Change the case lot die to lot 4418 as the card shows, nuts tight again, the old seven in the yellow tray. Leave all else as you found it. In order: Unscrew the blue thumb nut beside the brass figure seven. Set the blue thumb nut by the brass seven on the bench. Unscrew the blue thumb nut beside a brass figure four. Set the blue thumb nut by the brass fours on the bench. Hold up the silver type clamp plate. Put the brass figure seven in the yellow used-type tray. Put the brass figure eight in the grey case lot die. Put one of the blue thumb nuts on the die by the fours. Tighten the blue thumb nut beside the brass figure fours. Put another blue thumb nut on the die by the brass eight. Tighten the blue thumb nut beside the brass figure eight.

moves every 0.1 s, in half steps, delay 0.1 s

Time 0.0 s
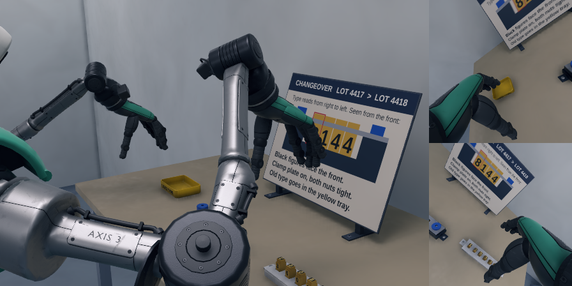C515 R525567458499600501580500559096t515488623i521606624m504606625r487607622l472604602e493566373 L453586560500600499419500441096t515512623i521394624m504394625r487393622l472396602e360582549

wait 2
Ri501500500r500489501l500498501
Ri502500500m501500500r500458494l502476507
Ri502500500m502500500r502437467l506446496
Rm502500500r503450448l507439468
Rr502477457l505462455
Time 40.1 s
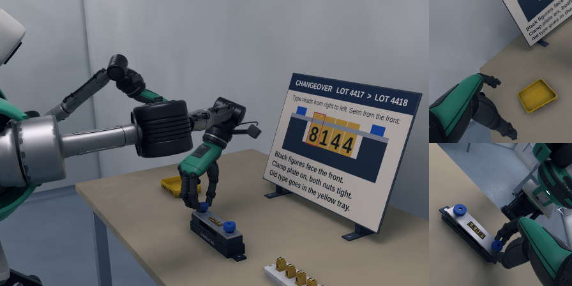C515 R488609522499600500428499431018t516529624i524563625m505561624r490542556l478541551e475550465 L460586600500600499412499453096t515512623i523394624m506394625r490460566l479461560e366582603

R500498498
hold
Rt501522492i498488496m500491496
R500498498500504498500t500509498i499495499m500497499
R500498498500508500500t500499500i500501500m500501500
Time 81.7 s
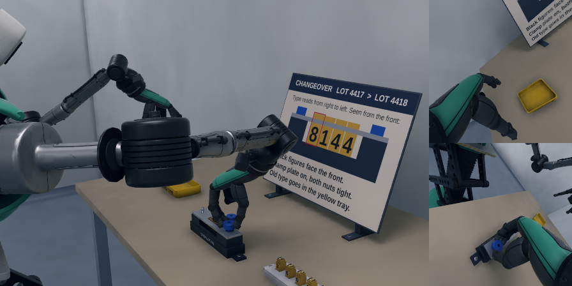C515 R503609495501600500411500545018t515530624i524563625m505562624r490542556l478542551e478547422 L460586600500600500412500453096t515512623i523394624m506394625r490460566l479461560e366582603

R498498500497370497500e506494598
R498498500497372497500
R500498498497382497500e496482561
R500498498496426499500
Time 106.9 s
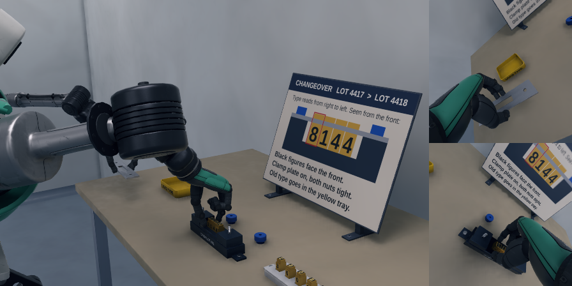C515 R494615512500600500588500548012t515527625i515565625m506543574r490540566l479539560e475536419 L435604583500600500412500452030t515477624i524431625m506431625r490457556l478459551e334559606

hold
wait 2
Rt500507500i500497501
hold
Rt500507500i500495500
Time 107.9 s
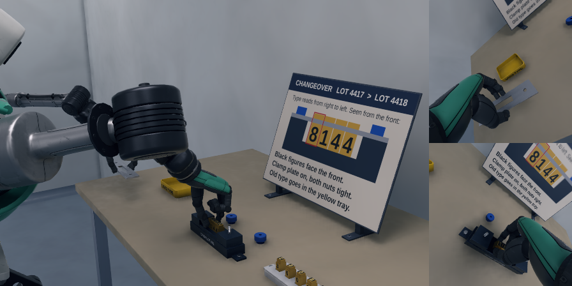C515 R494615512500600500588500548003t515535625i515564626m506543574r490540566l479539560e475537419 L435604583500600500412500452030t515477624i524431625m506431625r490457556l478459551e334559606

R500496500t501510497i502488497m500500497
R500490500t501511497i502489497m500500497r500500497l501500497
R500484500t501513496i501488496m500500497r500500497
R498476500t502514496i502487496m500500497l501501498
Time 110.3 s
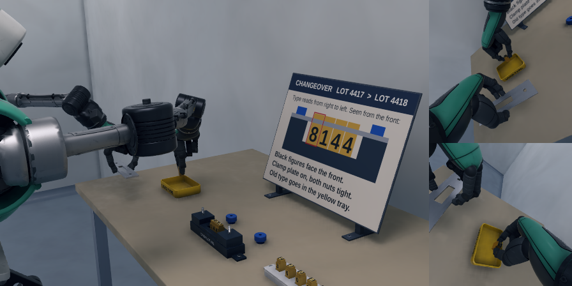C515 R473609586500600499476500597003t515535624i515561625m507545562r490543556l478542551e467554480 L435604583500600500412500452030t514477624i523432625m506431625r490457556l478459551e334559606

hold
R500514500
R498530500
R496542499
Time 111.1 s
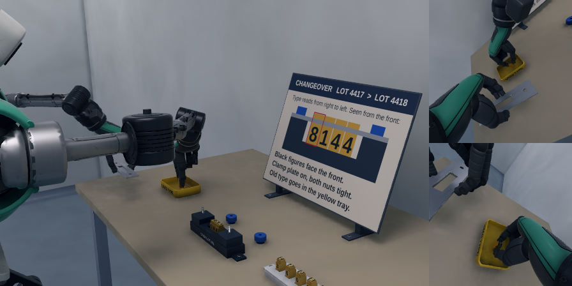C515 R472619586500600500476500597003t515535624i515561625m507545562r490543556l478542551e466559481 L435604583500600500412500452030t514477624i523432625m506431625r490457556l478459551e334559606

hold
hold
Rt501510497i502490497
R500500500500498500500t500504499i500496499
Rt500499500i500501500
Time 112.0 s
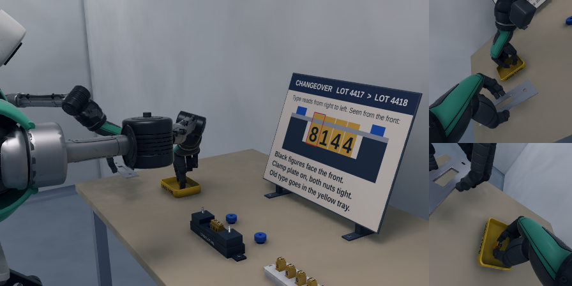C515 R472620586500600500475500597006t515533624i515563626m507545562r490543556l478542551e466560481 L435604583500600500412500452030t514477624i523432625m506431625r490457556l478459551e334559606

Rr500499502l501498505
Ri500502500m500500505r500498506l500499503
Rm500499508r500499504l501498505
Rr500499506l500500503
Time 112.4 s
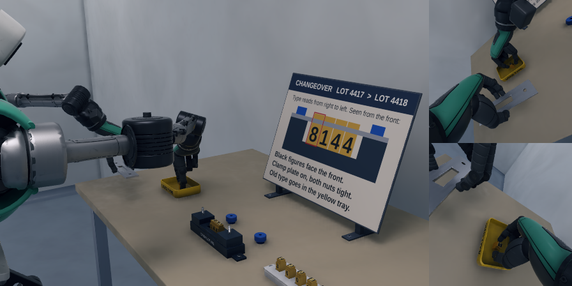C515 R472620586500600500475500597012t515528624i515567626m507545565r490542558l478541554e466560481 L435604583500600500412500452030t514477624i523432625m506431625r490457556l478459551e334559606

Rm499501504r500499505
R500496498m499500502r500499503l500500502 Lt504476493m500509498
R500490498m500500502r500500502
R500482500m500500502r500500501
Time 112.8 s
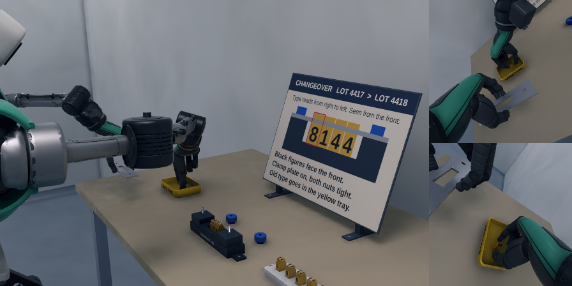C515 R472620586500600500475500597012t515528624i515566626m506544572r490540565l478540557e466560481 L435604583500600500412500452030t514477624i523432625m506431625r490457556l478459551e334559606

R498472500m500500502l501500501
R498462500e503474497
R501442494500502500500e508462492
R508430483500506500500l500499501e515456479
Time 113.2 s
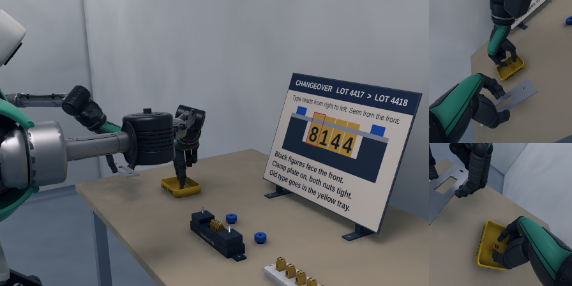C515 R472615586500600500475500597012t515528624i515566626m506544574r490540566l479540559e467557481 L435604583500600500412500452030t515477624i523432625m507431626r490457556l478459551e334559606

R525434446500516500500e537452437
R542450407500526500500e552452399
R557472380500534502500e553458373
R561490371501536502500e540462366
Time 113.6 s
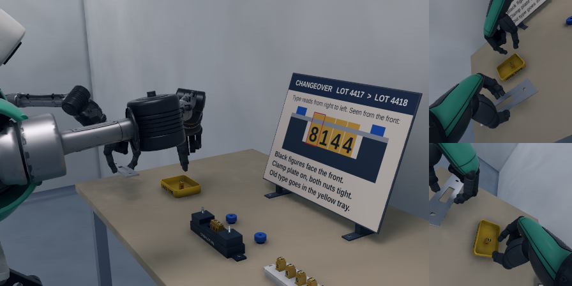C515 R477603577501600500485500599012t515528624i515566626m506544574r490540566l478539560e473547469 L435604583500600499412500452030t515477624i523432625m507431626r490457556l478459551e334559606

R562500369500538502500e526468371
R559502370500538502500e513472374
R559502370498538501500
R561500371500538502500
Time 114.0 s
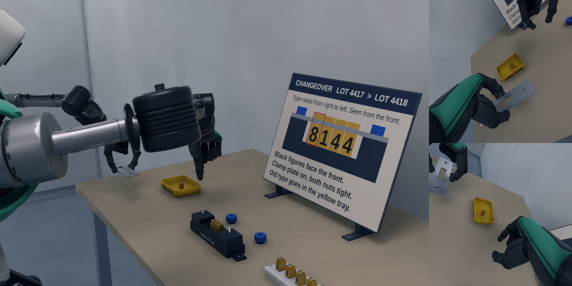C515 R489602551501600501511499599012t515528624i515566626m506544574r490540566l478539560e479541443 L435604583500600499412500452030t515477624i523432625m507431626r490457556l478459551e334559606

R562502369498538501500
R564500369498538501500e479502390
R564502369498538501500e471500397
R563500371500538502500
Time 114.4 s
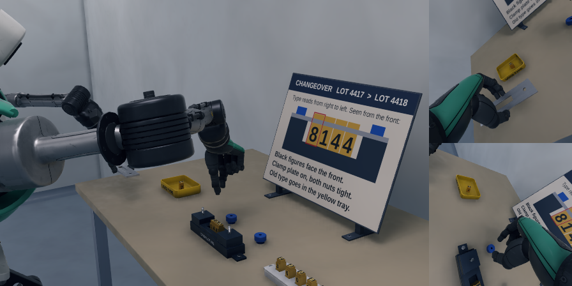C515 R501602525500600501537499593012t515528624i515566626m506544574r490540566l478539560e476540419 L435604583500600500412500452030t515477624i523432625m507431626r490457556l478459551e334559606

R561500371500538502500
R561502371498538501500
R563502371498538500500
R563500371498538500500e455518430
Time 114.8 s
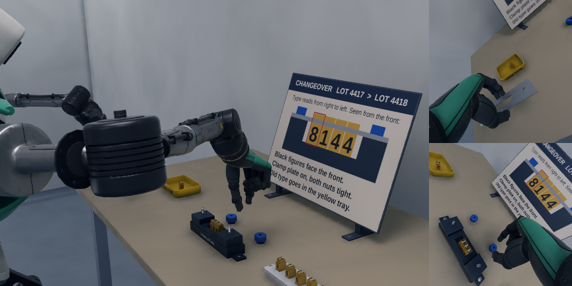C515 R513602499500600501560500580012t515528624i515566626m506544574r490540566l478539560e468543400 L435604583500600500412500452030t515477624i523432625m507431626r490457556l478459551e334559606

R563500371498538500500
R563500373500538500500
R561510373500536500500
R560516376498530500500
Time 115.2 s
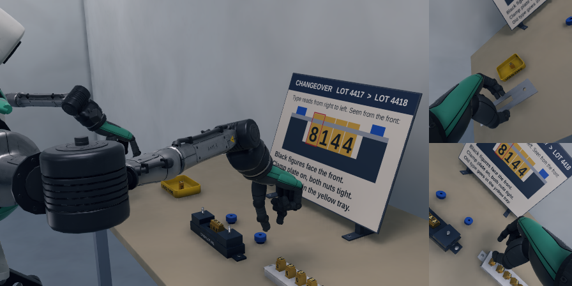C515 R526602473500600501579500562012t515528624i515566626m506544574r490540566l478539560e459548387 L435604583500600500412500452030t515477624i523432625m507431626r490457556l478459551e334559606

R549526396498520500500 Lt502476493i499514496
R538530425498512500500
R524528452
R515520471
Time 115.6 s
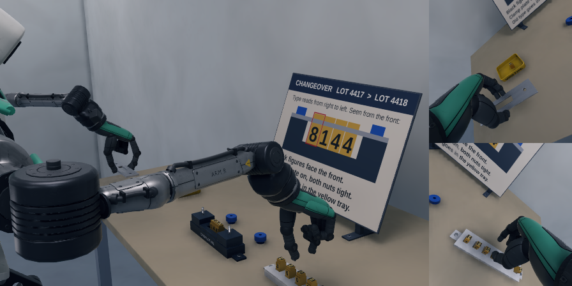C515 R535606452500600500587500549012t515528624i515566626m506544574r490540566l478539560e452552381 L435604583500600500412500452030t515477624i524432625m507431626r490457556l478459551e334559606

R508510485
R503504495500500500500
hold
R498498500
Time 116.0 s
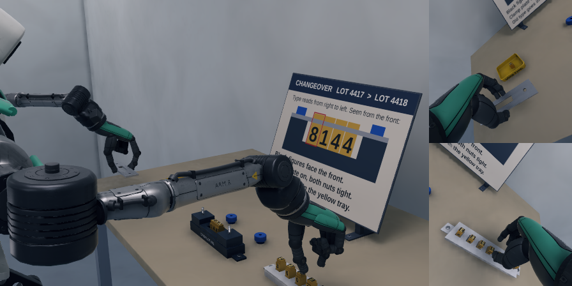C515 R537609448500600500588500548012t515528624i515566626m506544574r490540566l478539560e452552381 L435604583500600500412500452030t515477624i524432625m507431626r490457556l478459551e334559606

hold
R499506498
R497518497
R497530495
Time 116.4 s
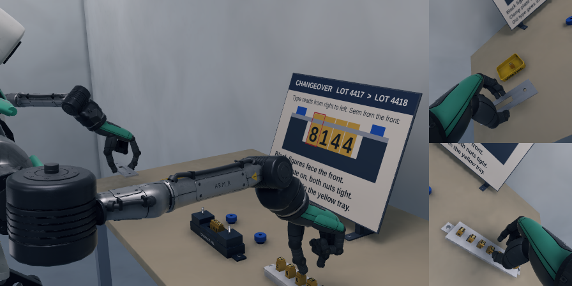C515 R537610448500600500588500548012t515528624i515566626m506544574r490540566l478539560e452552381 L435604583500600500412500452030t515477624i524432625m507431626r490457556l478459551e334559606

R499534498
R499534498
R498526500
R500516500
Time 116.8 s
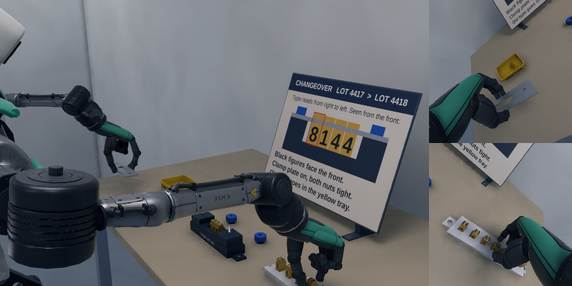C515 R537617447500600500588500548012t515528624i515566626m506544574r490540566l478539560e452553381 L435604583500600500412500452030t515477624i524432625m507431626r490457556l478459551e334559606

hold
hold
hold
Rt501503500i500496500
Rt500505500i500494500
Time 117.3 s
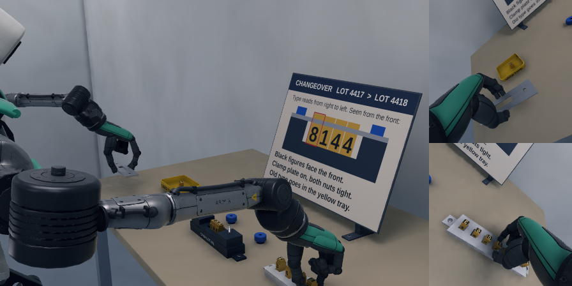C515 R537618447500600500588500548012t515528624i515566626m506544574r490540566l478539560e452553381 L435604583500600500412500452030t515477624i524432625m507431626r490457556l478459551e334559606

Ri500494500
Rt500504500i501493500
Rt500504500i500498499 Lt504476493m499510496
Rt500501500i500496499
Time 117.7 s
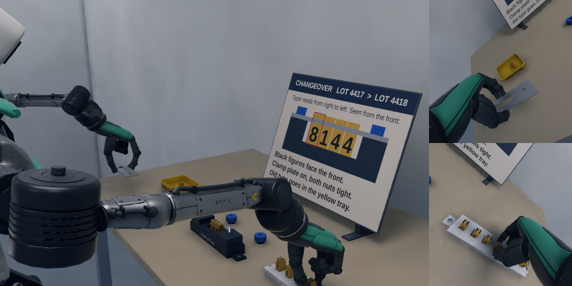C515 R537618447500600500588500548005t515532625i516561627m506544574r490540566l478539560e452553381 L435604583500600500412500452030t515477624i524432625m507431626r490457556l478459551e334559606

Rt501506498i501491497m500500499r500500499l501500499
Rt501511496i502486496m500500497r500500497l501500497
Rt502514495i503484494
R498496501m500500497r500500497l501500497
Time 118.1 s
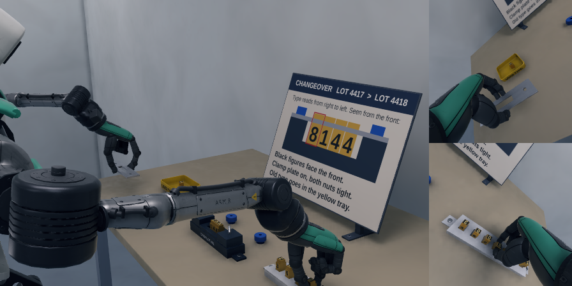C515 R537618447500600500588500548003t515533624i516560626m506544572r490540564l479539558e452553381 L435604583500600500412500452030t516477624i524432625m506431625r490457556l478459551e334559606

R498492501t501514496m500500497r500500497l501501497
R498486500m500500497
R498480500m500500497r500500497l500500498
R500470500i502485495m500500497r500501497l500500498
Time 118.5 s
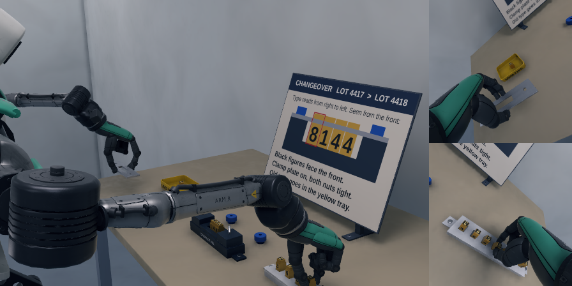C515 R537616447500600500588500548003t515533624i516559625m506544569r490540561l479540555e452553381 L435604583500600500412500452030t516477624i524432625m506431625r490457556l478459551e334559606

R500460502
R496444507t502515495m500500497r500501498l500501498
R485436519
R462446555
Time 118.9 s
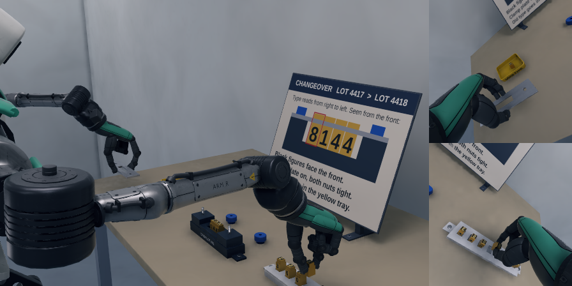C515 R536608448500600500588500548003t515533624i516559626m506544566r490541558l479540552e451553380 L435604583500600500412500452030t516477624i524432625m506431625r490457556l478459551e334559606

R438470588m500501498r500501499l500501499
R425488610e527482523 Lt502476493m500508497e500500502
R422496613e533476533
R424498614m500500499r499501499e541472543
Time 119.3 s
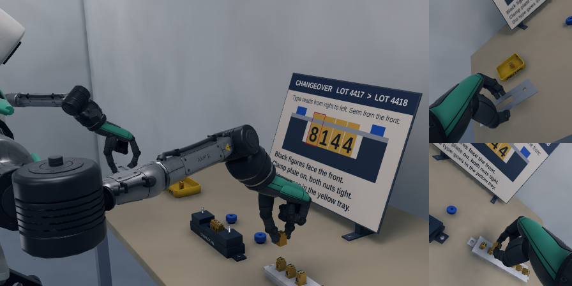C515 R525602466500600500588500548004t515533624i516559626m506545563r490542557l478541551e454551383 L435604583500600500412500452030t516477624i524432625m507431625r490457556l478459551e334559606

R422502613500500502500e547470552
R423500611
R423500611
R422500613501500502500
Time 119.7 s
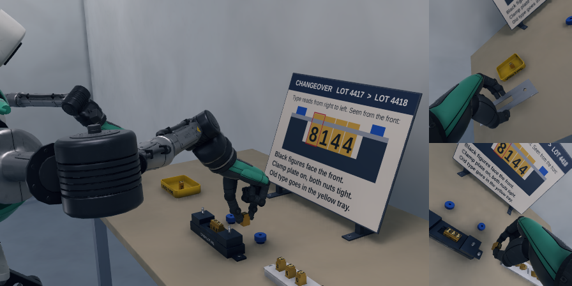C515 R509602489500600500588500548004t515533624i516559626m506545563r490542556l478541551e463545393 L435604583500600500412500452030t515477624i524432625m507431625r490457556l478459551e334559607

R425502610e547468595
R438510588e537474587
R456520564
R475528535
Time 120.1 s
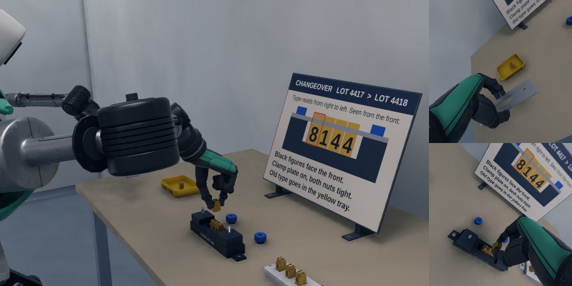C515 R496603509500600500588500548004t515533624i516559626m506545563r490542556l478541551e473539410 L435604583500600500412500452030t515477624i524432625m507431625r490457556l478459551e334559606

R489528514500500500500
R498516501
hold
hold
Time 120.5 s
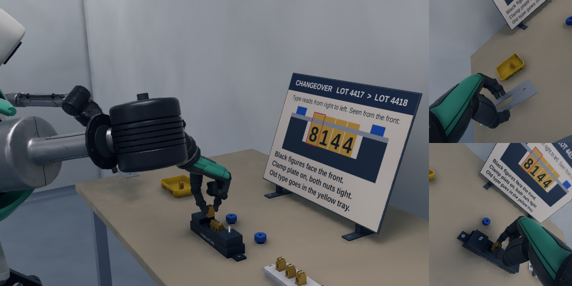C515 R494608512500600500588500548004t515533624i516559626m506545563r490542556l478541551e475540416 L435604583500600500412500452030t515477624i524432625m507431625r490457556l478459551e334559606

R500500500
R502504499500502500500
R502510499
R500516500
R500520500
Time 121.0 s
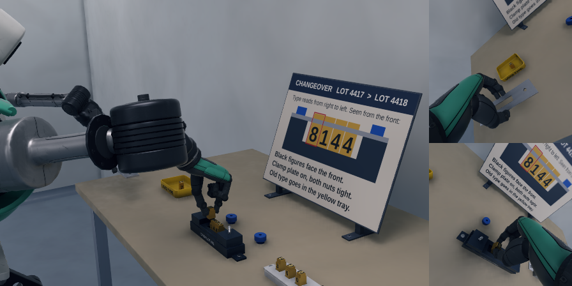C515 R494609512500600500588500547004t515533624i516559626m506545563r490542556l478541551e475540416 L435604583500600500412500452030t515477624i524432625m507431625r490457556l478459551e334559606

R500524500
R500522500
R500518500
R500514500
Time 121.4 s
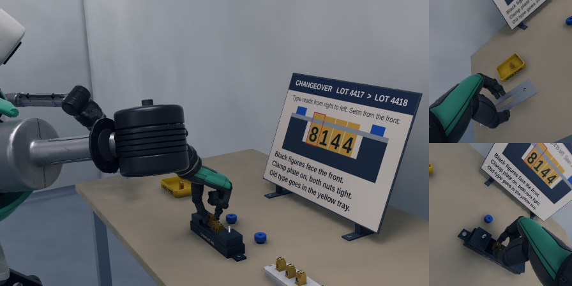C515 R494614512500600500588500547004t515533624i516559626m506545563r490542556l478541551e476542417 L435604583500600500412500452030t515477624i524432625m507431625r490457556l478459551e334559606

R500510500
R500506500
hold
hold
Rt501507498i501492498
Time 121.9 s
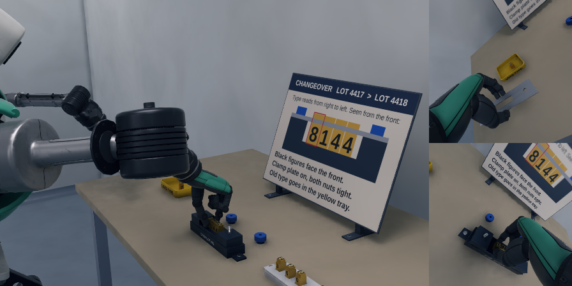C515 R494615512500600500588500547005t515532624i516559626m506545563r490542556l478541551e476543417 L435604583500600500412500452030t515477624i524432625m507431625r490457556l478459551e334559606

Rt500499500i500499500
Ri500501500
Rt500499500i500502500
Rt500499500i500502500
Rt500498500i499503500
Rt500494500i499508500m500498503r500500503l500500502
Rt500495500i499508499m500499503r500499504l500499503
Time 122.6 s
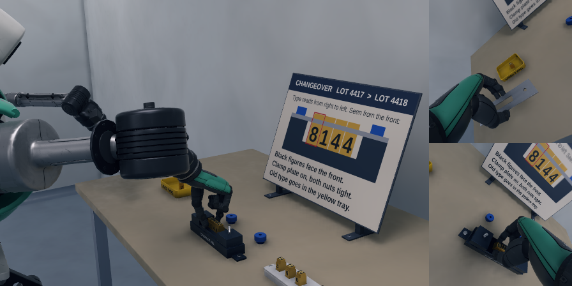C515 R494616512500600500588500547008t514530624i516561626m506545563r490542556l478541551e476543417 L435604583500600500412500452030t515477624i524432625m507431625r490457556l478459551e334559606

Rt500498500i499508499m500499508r501497504l501498506
Ri500503500m500501505r500499505
Rt501501500i500499500m500500503r500499505l500500503
Rm500500502r500500504l500500502
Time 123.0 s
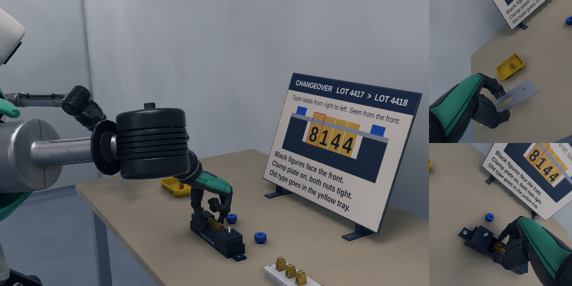C515 R494616512500600500588500547015t514527624i515570625m507544570r490540562l479539557e476543417 L435604583500600500412500452030t515477624i524432625m507431625r490457556l478459551e334559606

R498494500i500497500l500500502
R498488500m500500502r500500502
R500478500m500500502r500500501e497484495 L506498493
R500470500m500500502 L517498481
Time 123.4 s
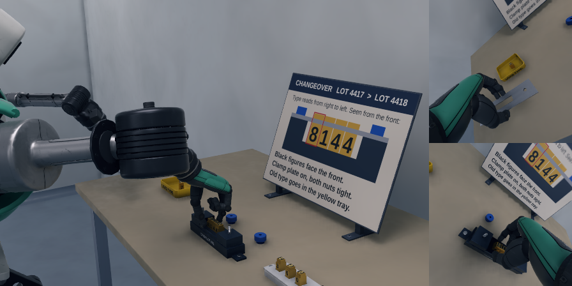C515 R494614512500600500588500547013t515527624i515567625m507544572r490540566l478540559e476543417 L435604583500600500412500452030t515477624i524432625m507431625r490457556l478459551e334559606

R500456500m500500502 L531498462
R500440498 L543498446
R515432481500492500500 L557496431
R538434451500478500500 L571496416
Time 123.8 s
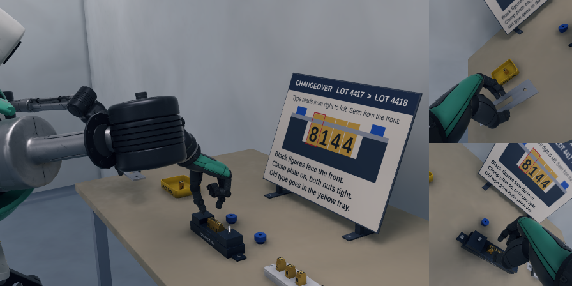C515 R494605512500600500588500547013t515527624i515566625m507543574r490540566l478540559e475539416 L441604575500600500412500452030t515477624i524432625m507431625r490457556l478459551e344565608

R561452424500466500500 L578496405
R577474407500460500500 L581496400
R583492402500458498500 L581496402
R583500400500456498500e456526432 L580496404e630516446
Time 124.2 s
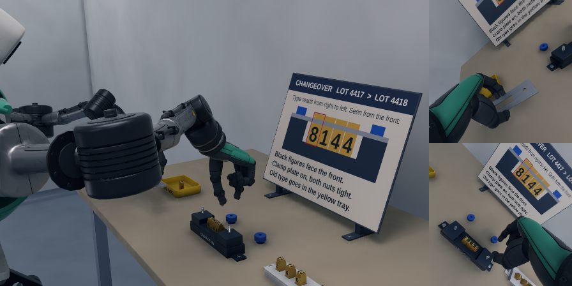C515 R507597497500600500575501566013t515527624i515566625m507543574r490540566l478540559e468542400 L457603556500600500412499452030t515477624i524432625m507431625r490457556l478459551e371576604

R583500400500456498500 L580496406e621504440
R585498401500456498500 L580496406e610500433
R575498409500460498500 L580496404e600498425
R561498426500466498500 L580494404e591492419
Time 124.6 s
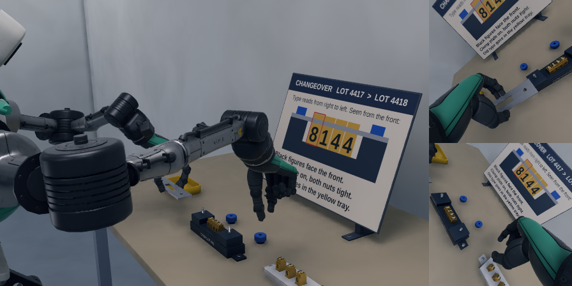C515 R523597477500600500552500585013t515527624i515566625m507543574r490540566l478540559e460547389 L472603536499600500412499452030t515477624i524432625m507431625r490457556l478459551e396578592

R543500446498476500500 L580496404e582488414
R529500466498484500500 L578498405e574486411
R515500479498490500500 L571504416e558488417
R506500491 L557514433e541494431
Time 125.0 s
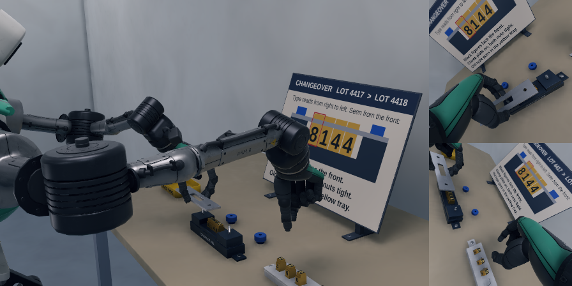C515 R531597466500600500538500592013t515527624i515566625m507543574r490540566l478540559e460547389 L488602517499600500412499452030t515477624i524432625m507431625r490457556l478459551e414575574

L540520454e521500454
L523522473
L511516486
hold
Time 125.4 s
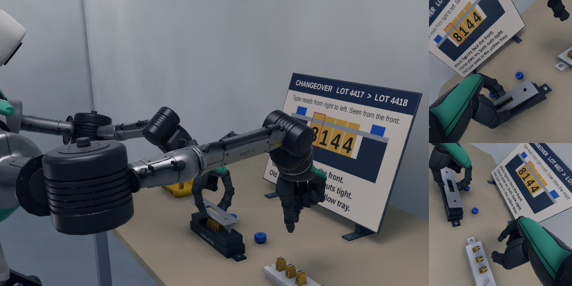C515 R532597466500600500537500593013t515527624i515566625m507543574r490540566l478540559e460547389 L495606508499600500412500452030t515477624i524432625m507431625r490457556l478459551e420574562

L502500500
hold
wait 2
Rt500496501i500506502m499500505
Rt499484502i501517502m499502520
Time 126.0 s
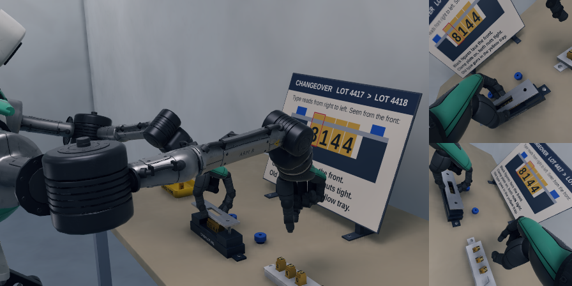C515 R532597466500600500537500593013t515527624i515567625m507543574r490540566l478540559e460547389 L496607508500600500412500452030t515477624i524432625m507431625r490457556l478459551e420575562

Rt500471501i504529501m497523542
Rt500467498i507531498m497555545
Rt501476496i506522496m500554528
Ri505510497m503540508
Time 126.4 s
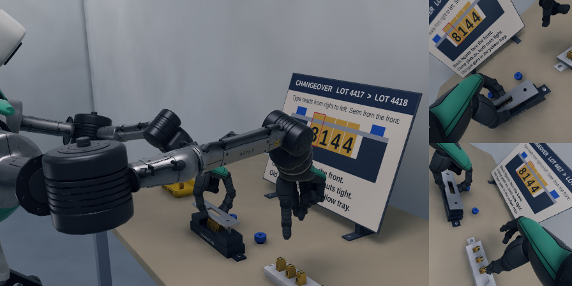C515 R532597466500600500537500593079t515495625i520600626m503579624r490540566l478540559e460547389 L496607508500600500412500452030t515477624i524432625m507431625r490457556l478459551e420575562

Rm503517500
hold
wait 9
Rt500504502i500501500m500499500 L501500502
Rt500513502i500495500m500494500 L501502502500498500500
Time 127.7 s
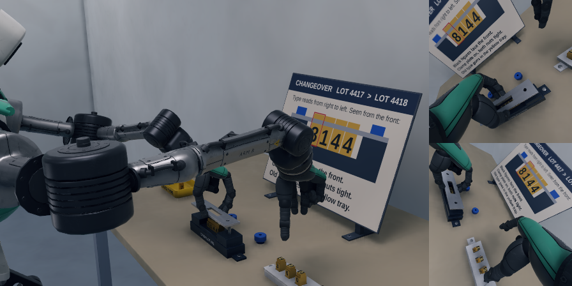C515 R532597466500600500537500593096t515488623i523602625m506606626r490540566l478540559e460547389 L496607508500600500412500452030t515477624i524432625m507431625r490457556l478459551e420575562

Rt500517502i500490500m500488500 L501506502
Rt500513500i500490499 L500512500
Rt499509499i500490499m500489499 L500512500
Rt499510500i500489500m500489500 L500510502
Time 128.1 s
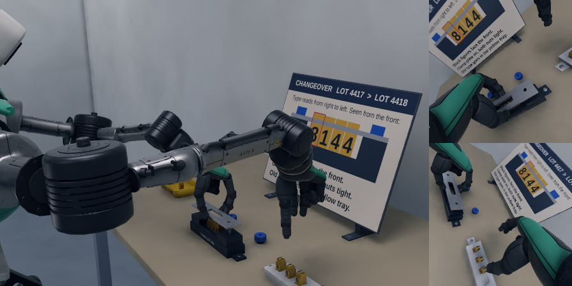C515 R532597466500600500537500593075t516504625i523592626m506596626r490540566l478540559e460547389 L496608508500600500413500452030t515477624i524432625m507431625r490457556l478459551e420575561

Rt500513500i500487500m500488500 L500506502
Rt500506500i500488500m500488500
Rt500503500i500495500m500489500
Rt500502500i500497500m500495500
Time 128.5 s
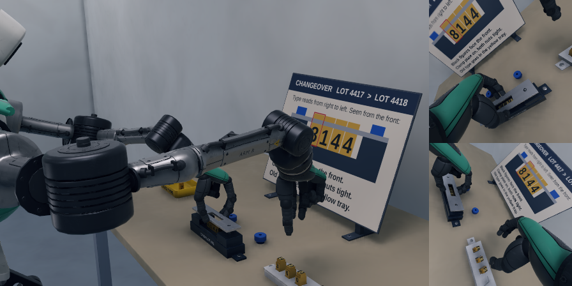C515 R532597466500600500537500593049t515516624i523578625m506582626r490540566l478540559e460547389 L496610508500600500413500452030t515477624i524432625m507431625r490457556l478459551e420576562

Rm500496500
Rt500499500i501500500m500499500
Rt500503499i500498500m500496499
Rt500501500i500499500m500499500 L498502500
Rt500507499i500497500m500497499r500500499l501500499 L498508500
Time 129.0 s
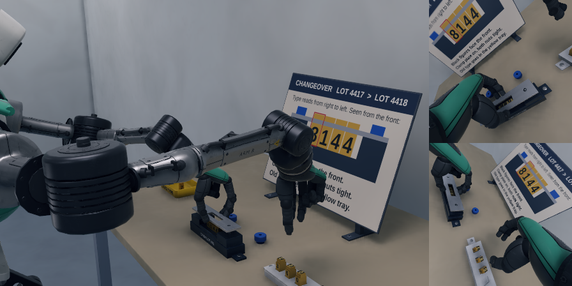C515 R532597466500600500537500593041t515518624i524575625m506573625r490540566l478540559e460547389 L496610508500600500413500452030t515477624i524432625m507431625r490457556l478459551e419576562

Rt500501500i501500500m500501500r500501500l501499500 L500512500
Ri500501500r500500501 L500512500
Ri500501500r500500501l500500501 L500510500
L498506500
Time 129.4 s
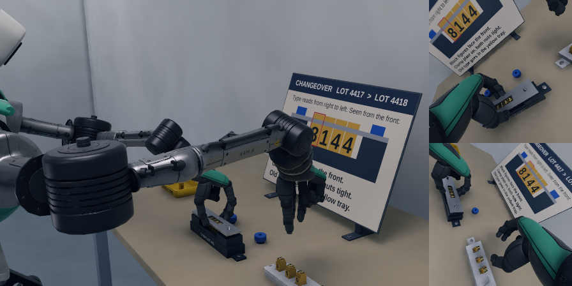C515 R532597466500600500537500593039t515520624i524574625m506574625r490540566l479539559e460547389 L496612508500600500413500452030t515477624i524432625m507431625r490457556l478459551e419577562

L500504500
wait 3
Lt502487497i499508498m500504499
Lt500499500i500500501m500501500
Lt500501500i500499500m500499500
Lt500501500i500499500m500498500
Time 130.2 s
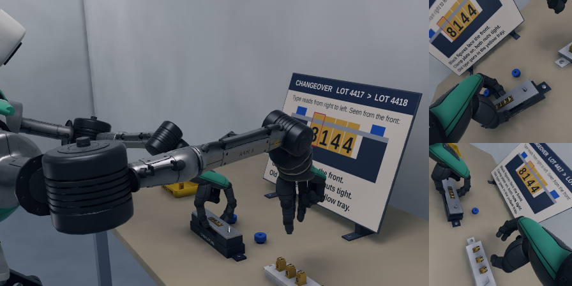C515 R532597466500600500537500593039t515520624i524574625m506574625r490540566l479539560e460547389 L496613508500600500413500452033t515479624i524430626m507430625r490457556l478459551e419578561

Lt500502500i500498500m500498500
Lt500502500i500497500m500497500
Lt500508500i500491500m500492500r500502503l500500502
Lt500506500r500503504l500501503
Lm499495500r500502506l501502506
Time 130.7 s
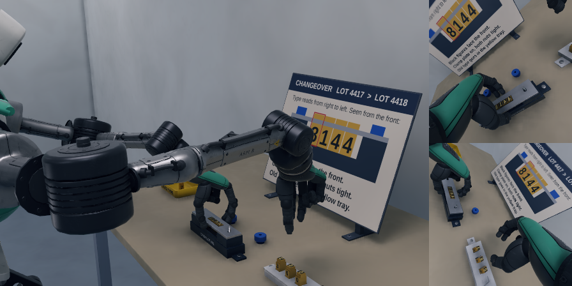C515 R532597466500600500537500593039t515520624i524574625m506574625r490540566l479539560e460547389 L496613508500600500412500452045t515484624i524424626m507424625r490458558l478459552e419578561

hold
Ll500500503
Lr500500502l500500502
Li499500500r500500502
Lr500500502
